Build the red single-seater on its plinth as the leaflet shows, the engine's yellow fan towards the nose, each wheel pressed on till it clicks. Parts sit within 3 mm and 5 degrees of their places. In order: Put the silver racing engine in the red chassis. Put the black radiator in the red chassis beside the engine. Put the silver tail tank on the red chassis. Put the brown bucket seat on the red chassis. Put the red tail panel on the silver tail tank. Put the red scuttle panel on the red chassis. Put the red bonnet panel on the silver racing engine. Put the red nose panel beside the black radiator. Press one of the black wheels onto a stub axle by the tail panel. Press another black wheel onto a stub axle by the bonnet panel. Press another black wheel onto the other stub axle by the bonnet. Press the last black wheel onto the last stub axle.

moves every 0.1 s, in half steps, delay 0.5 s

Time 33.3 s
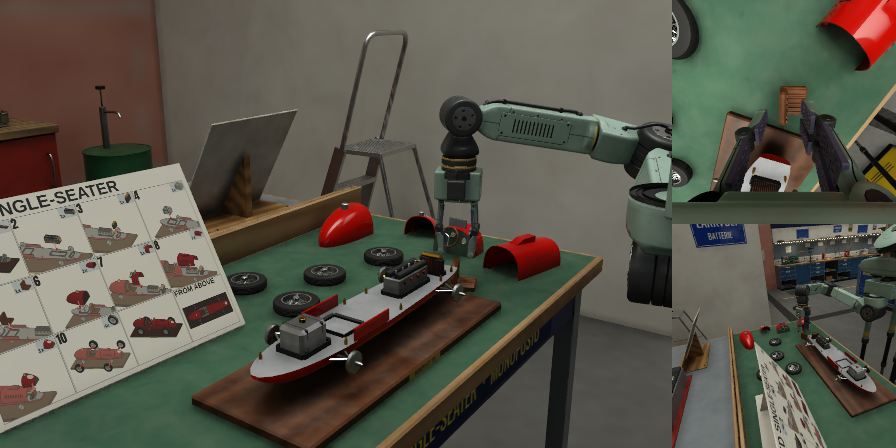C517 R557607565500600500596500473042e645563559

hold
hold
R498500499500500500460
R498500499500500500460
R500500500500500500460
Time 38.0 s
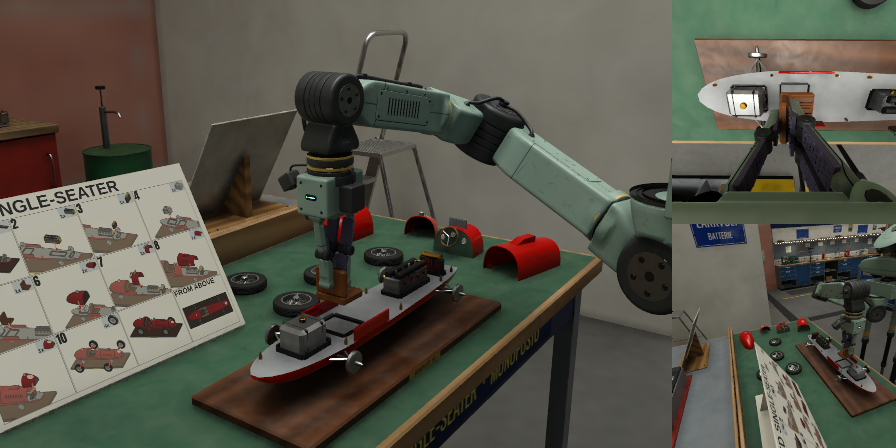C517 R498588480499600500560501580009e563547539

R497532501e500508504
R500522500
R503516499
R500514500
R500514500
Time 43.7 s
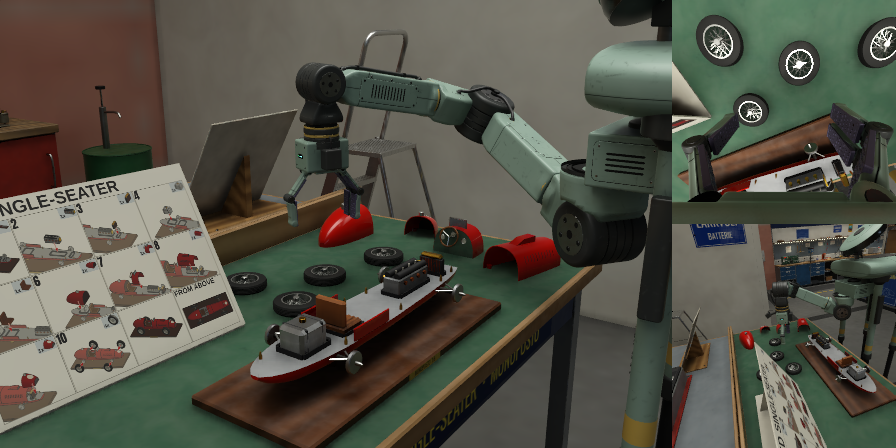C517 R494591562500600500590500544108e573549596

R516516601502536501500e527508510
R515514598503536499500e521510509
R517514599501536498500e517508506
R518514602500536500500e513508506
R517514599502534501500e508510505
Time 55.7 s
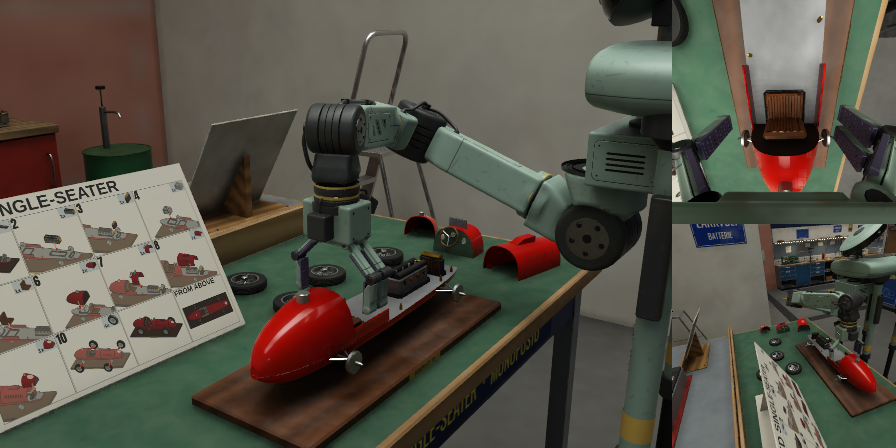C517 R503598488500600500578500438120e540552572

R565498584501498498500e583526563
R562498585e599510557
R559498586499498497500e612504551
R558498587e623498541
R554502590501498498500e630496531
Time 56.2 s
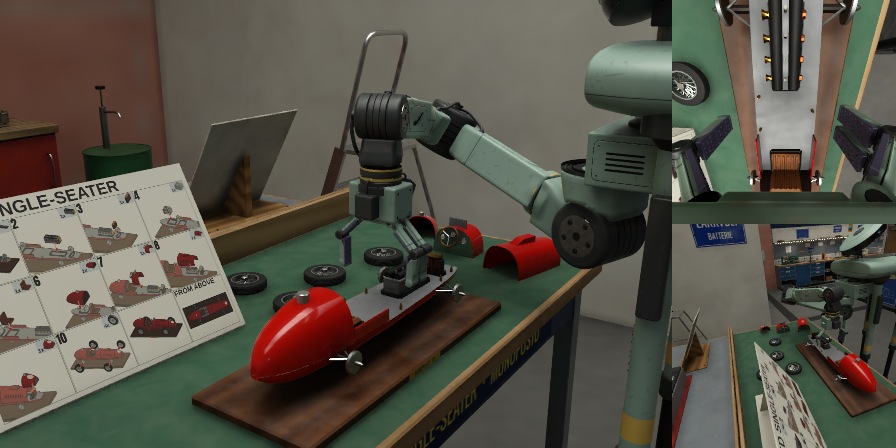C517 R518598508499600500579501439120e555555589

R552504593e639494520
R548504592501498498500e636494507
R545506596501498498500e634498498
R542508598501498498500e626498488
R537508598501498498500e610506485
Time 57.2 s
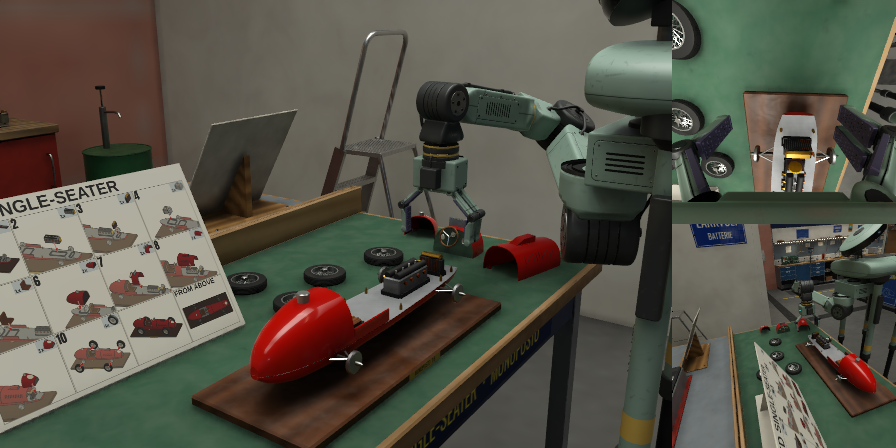C517 R547599556499600500581500442120e620559606

R533510600e549492472
R533510600503498499500e540500478
R533510600e529514488
R533510597500498500500e522494484
R533510593e517488485
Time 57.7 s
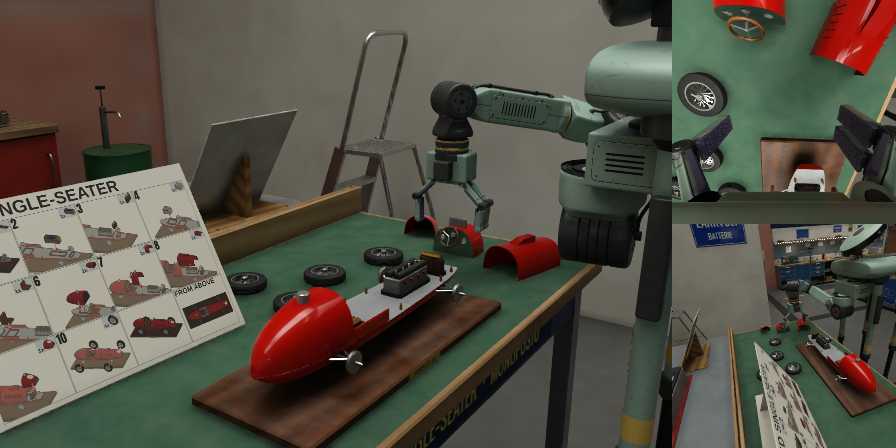C517 R556601583500600499583500444120e643561599

R520506558e510494492
R505502522
hold
R498500499503500499500
hold
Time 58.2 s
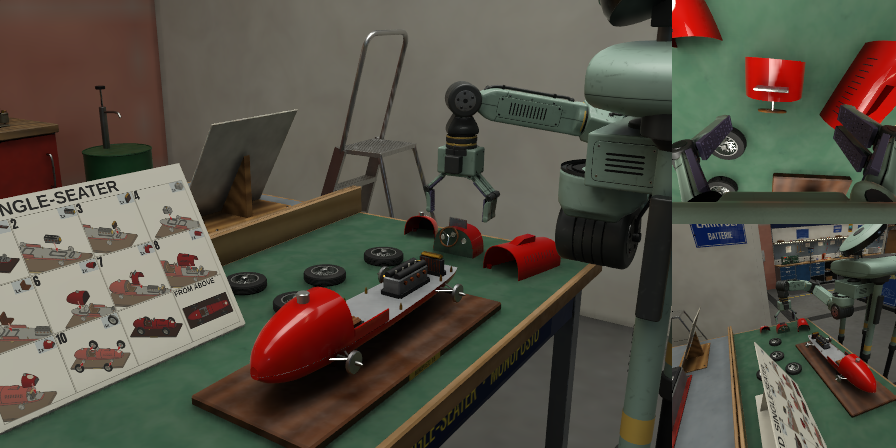C517 R567604611500600499584499445120e654560593

R500504500
R494526501500504500500
R492550502500508500500
R494562501e503524507
R497564501e504526505
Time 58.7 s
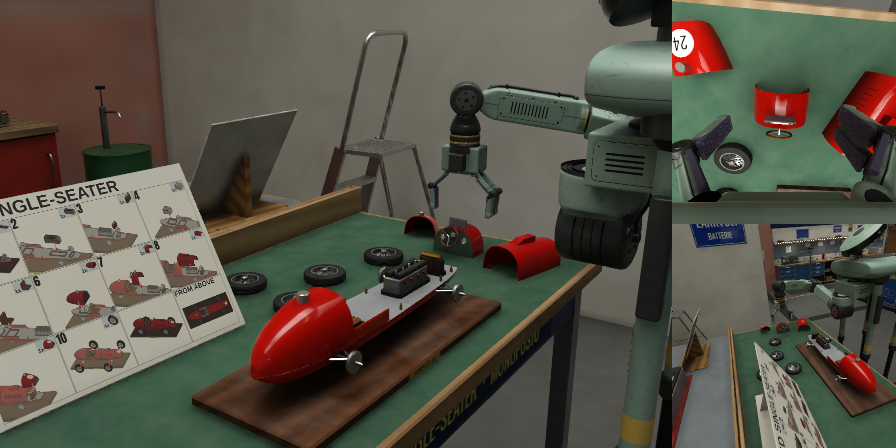C517 R568605616500600500584500445120e654560593

R500556500e505524503
R500546500
R502524501
hold
R500500500
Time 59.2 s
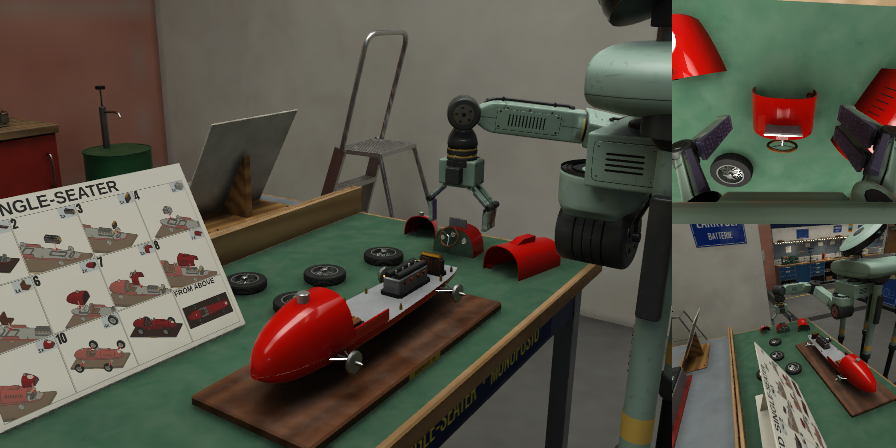C517 R567615617500600500582500442120e654565595

hold
R500500500500500500465
hold
hold
hold
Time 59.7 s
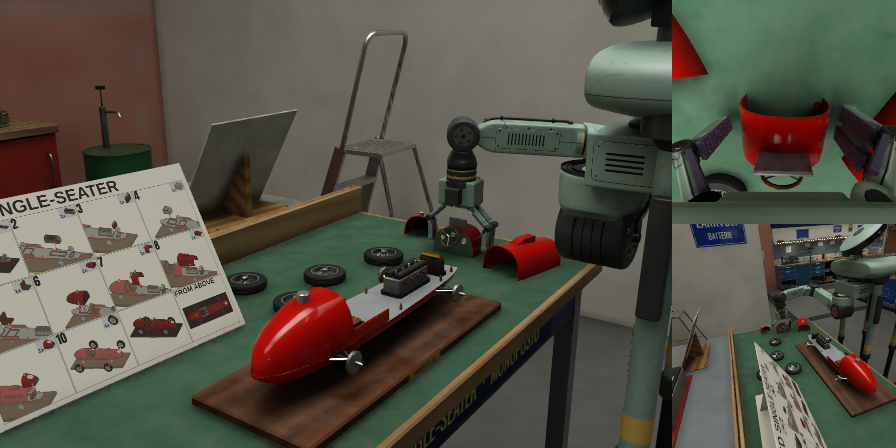C517 R567623617500600500582500442120e655569595

hold
hold
hold
hold
hold
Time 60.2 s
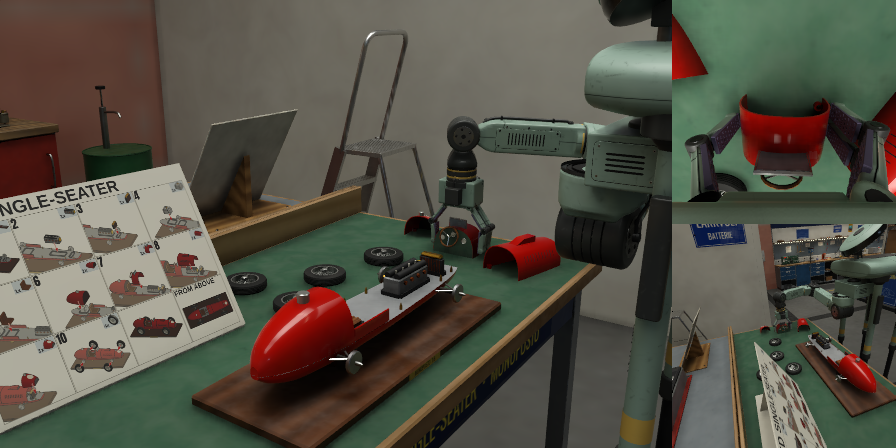C517 R567623617500600500582500442101e655569595

hold
R490466479
R479434455
R468432432e478454500
R464448420e472456503
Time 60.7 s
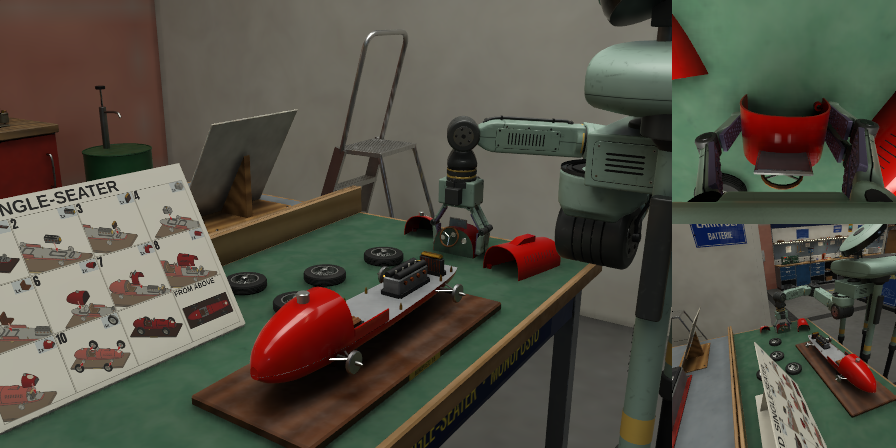C517 R567623617500600500582500442095e655569595

R458456414e465458506
R459458412e460460507
R457458411e455458507
R459456412e452458505
R457456411e441474514
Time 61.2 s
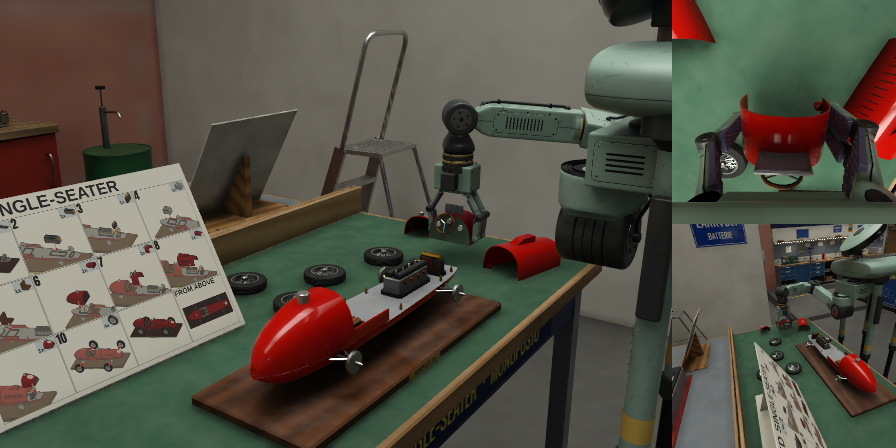C517 R561610604500600501582501442095e650560595

R457458411e432486521
R457464411e427482517
R455466407e414488519
R455472404e408486514
R455480407e400494512
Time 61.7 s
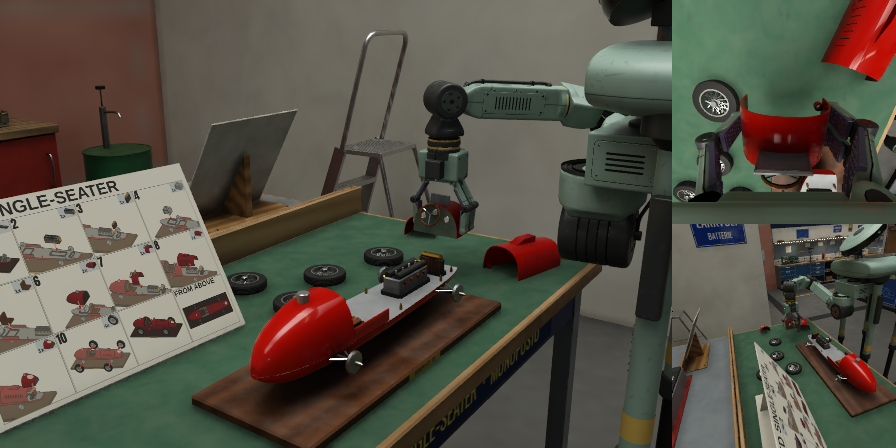C517 R551600582500600501582500442095e641551596

R456486405e388504511
R455492404e385502502
R453498403e382498491
R455502404e382502484
R456504405e378512476
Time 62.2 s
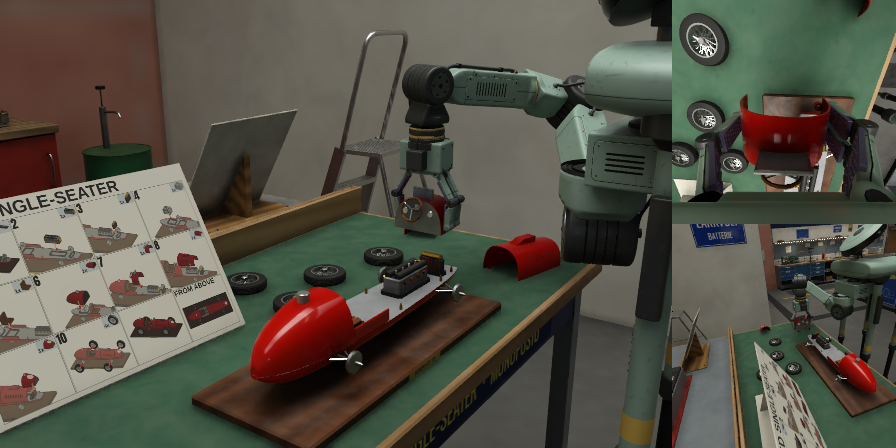C517 R538591555500600501582500442095e614546601

R456504405e384508466
R455504404499500502500e383512456
R455504404e394502446
R455506404e400506441
R457504411e407514441
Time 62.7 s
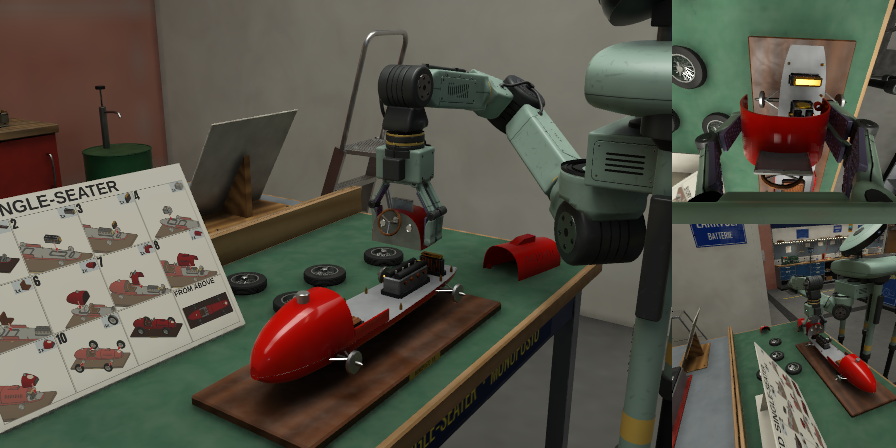C517 R527590530501600501582500442095e582546598

R474504445e444512462
R490502479e480506487
hold
hold
hold
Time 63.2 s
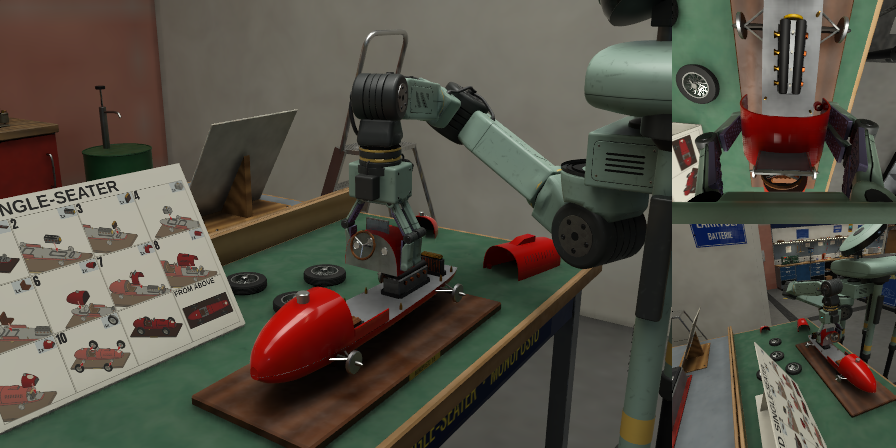C517 R515591504501600501582500442095e553548583

hold
R499526502
R502552501500498500500
R500556500
R498540499
R499528497
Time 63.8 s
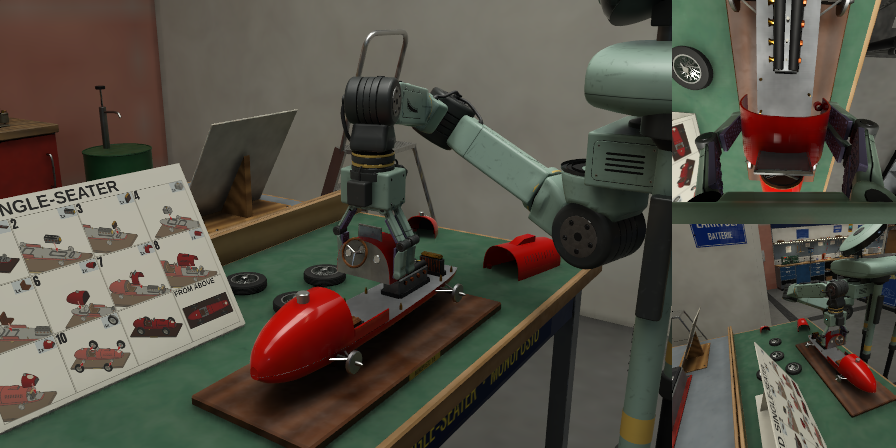C517 R514591502500600500582500442095e551549582

R500520500e502502501
R500516500
R500514500
hold
hold
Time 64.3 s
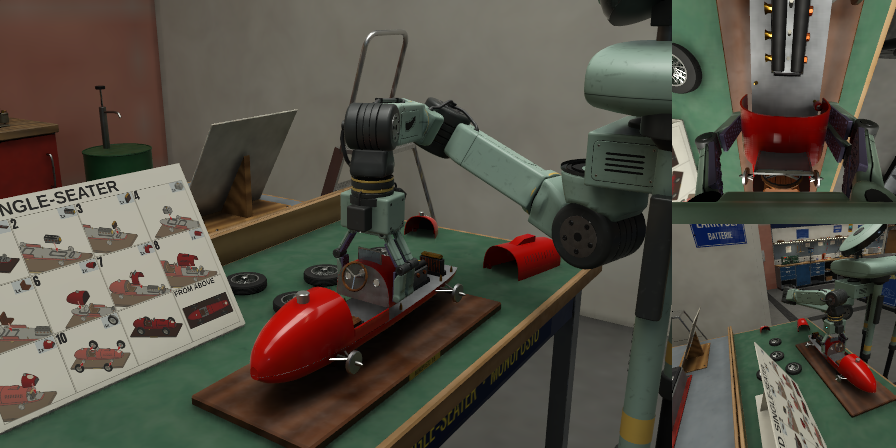C517 R513602502500600500582500443095e549554583

R500504500500500500518
hold
hold
hold
hold
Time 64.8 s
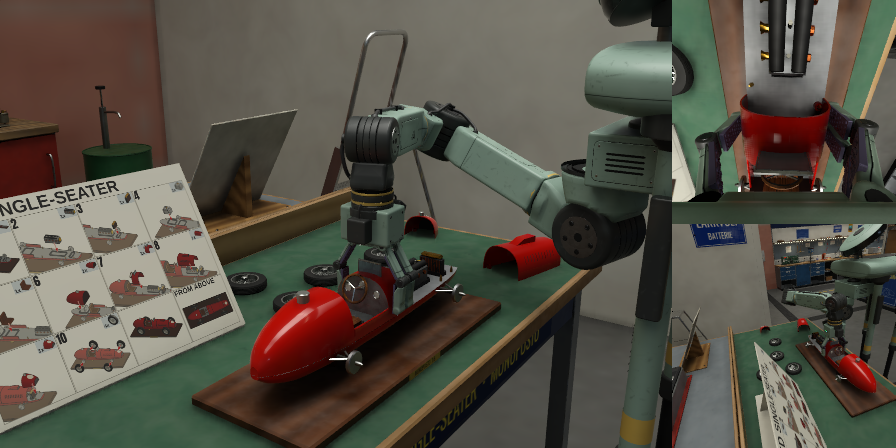C517 R513606502500600500582500443095e549555584

hold
hold
hold
R507456507
R519422519
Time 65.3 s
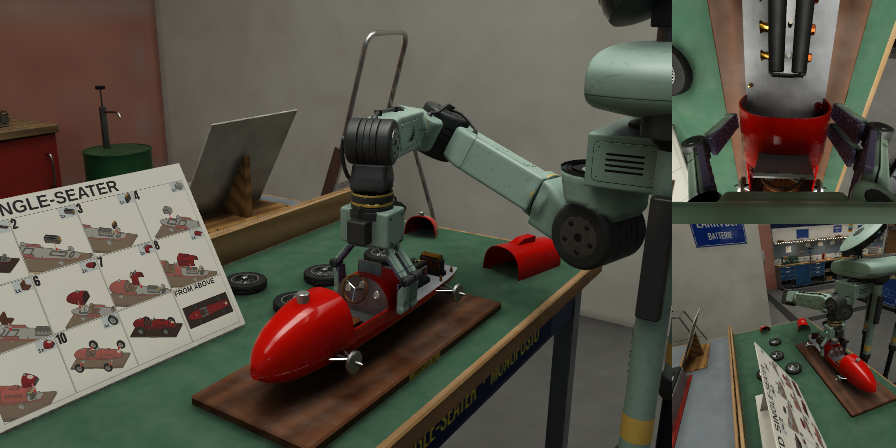C517 R513606502500600500582500443113e549555584

R541440543500504500500e552478531
R561480568500506500500
R572504580500508500500
R576510582501508498500
R576512582501508498500e600532559
R576512582501508498500e621518552
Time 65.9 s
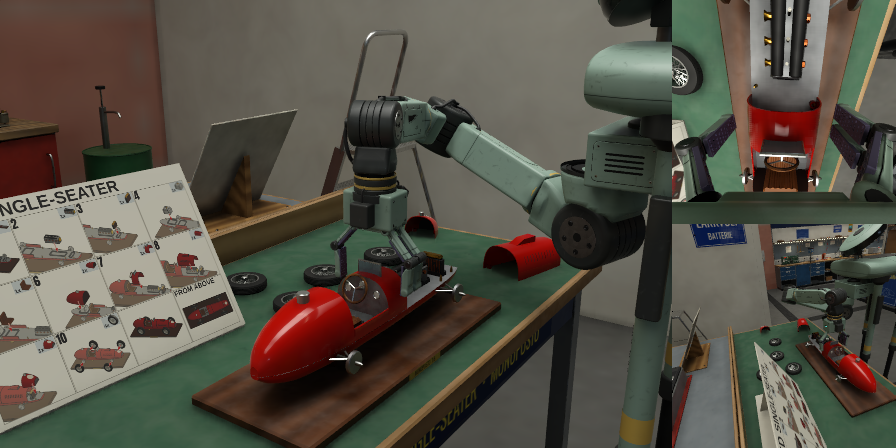C517 R515598503500600500582500443113e552552584

R577514583501508498500e637514543
R577514580501508498500e648510529
R577512580501508498500e657510515
R577512580499506497500e670504498
R577512580499506497500e673502478
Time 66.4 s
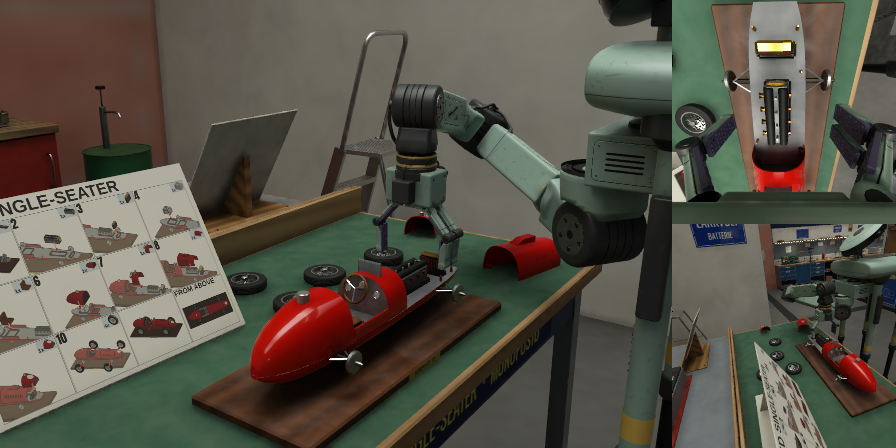C517 R533596523499600500578501438113e575557601

R577512580501508498500e670506462
R576512582501508498500e662502440
R574512581501508498500e655494421
R577512583501508498500e642502413
R577512580501508498500e622502407
